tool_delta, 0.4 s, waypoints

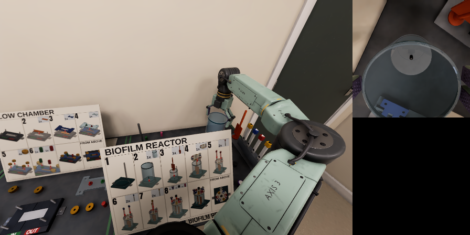R 231 412 533, 0 100 0, 65 0 -76, 120. Base. Camera 543, 0 60 80, 100 0 0

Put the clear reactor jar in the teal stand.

R500500511500500500500 B500500500
